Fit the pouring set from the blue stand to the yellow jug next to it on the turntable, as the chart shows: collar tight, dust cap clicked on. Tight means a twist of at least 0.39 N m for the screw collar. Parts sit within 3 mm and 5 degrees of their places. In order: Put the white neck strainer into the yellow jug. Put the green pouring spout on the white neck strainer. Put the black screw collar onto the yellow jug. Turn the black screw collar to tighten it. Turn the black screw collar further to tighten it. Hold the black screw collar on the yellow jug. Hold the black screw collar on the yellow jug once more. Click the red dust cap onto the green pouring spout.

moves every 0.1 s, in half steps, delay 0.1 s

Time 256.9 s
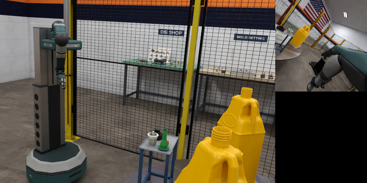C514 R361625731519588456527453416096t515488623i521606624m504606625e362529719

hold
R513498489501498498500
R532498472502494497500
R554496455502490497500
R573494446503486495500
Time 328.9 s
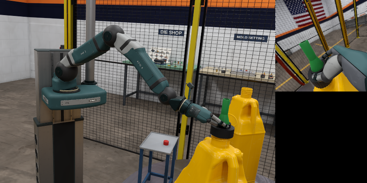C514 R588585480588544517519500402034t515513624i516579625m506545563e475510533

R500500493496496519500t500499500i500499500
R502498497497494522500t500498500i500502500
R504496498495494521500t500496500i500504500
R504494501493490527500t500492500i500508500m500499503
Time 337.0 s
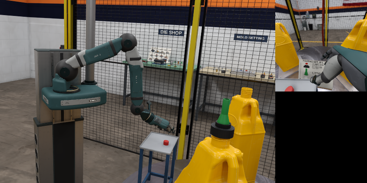C514 R551641590541573555580499440046t515505624i515588625m506543574e489521576

R506578592499480502500
R509570580499484502500
R510558561500488500500
R512544543500492500500
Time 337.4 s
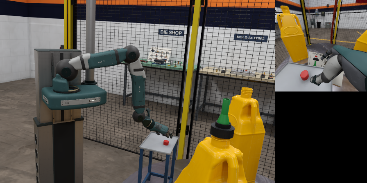C514 R552660612530575559589500454046t515505624i515588625m506543574e493536588

R508524520
hold
R500498500
hold
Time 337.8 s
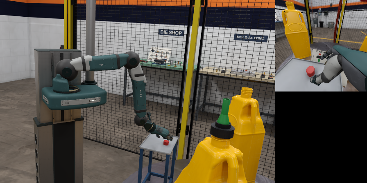C514 R554666618528575560591500458046t515505624i515588625m506543574e493543591

hold
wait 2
R505514511498498499500t500505500i500495500
R510528524498496499500
R512534528500496500500t500505500i500495500
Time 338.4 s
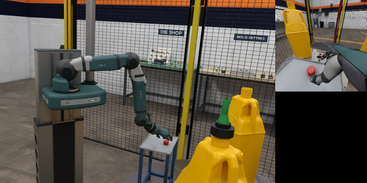C514 R554668620527575560591500459043t515507624i515586625m506543574e493544591

R511532525500496500500t500504500i500495500
R508528520t500504500i500495500
R507522517501498498500t500504500i500495500
R505516513500498500500t500504500i500495500
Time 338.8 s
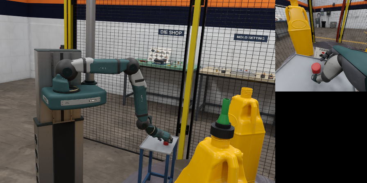C514 R556675625526575561592500461035t515512624i515580625m506543574e494552594

R503512510500498500500t500504500i500495500
R504506505t500504500i500495500
Rt500504500i500495500
Rt500504500i500495500
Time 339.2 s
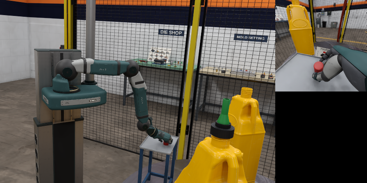C514 R557677627525575561593500462027t515516624i515574625m506543574e493555595

Rt500504500i500495500
Rt500504500i500495500
Rt500504500i500495500
Rt500504500i500495500
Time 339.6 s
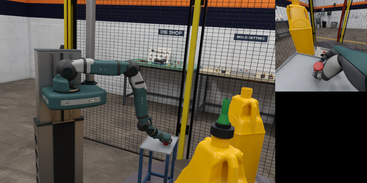C514 R557677627525575561593500462020t515521624i515568626m506543574e493555595

Rt500501500i500498500
Rt501507499i501493498m500500499
Rt501513497i502487496m500500497
Rt501517496i502483495
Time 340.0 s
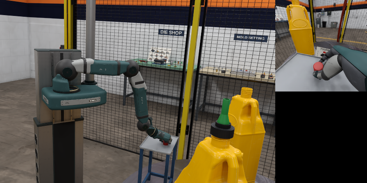C514 R557677627525575561593500462018t515522624i516566625m506543574e493555595

Rt501517496i502485495m500500497
R498496499t501518496i502483495m500500497
R500474497m500500497
R502448494m500500497
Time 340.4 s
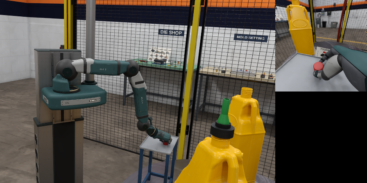C514 R557676627525575561593500462017t515523624i516565625m506543570e493555595

R503420482500504500500
R506402467500506500500m500500497
R511392449500510500500
R513390436500512500500m500500497
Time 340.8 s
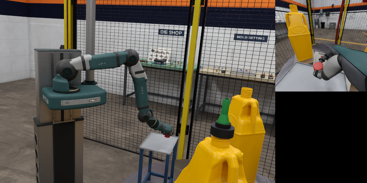C514 R558659621528575560591499459017t515523624i515565625m506543567e492540592

R514392424500514500500
R516394418500516500500
R517398414500516500500m500501498
R518400412499516502500
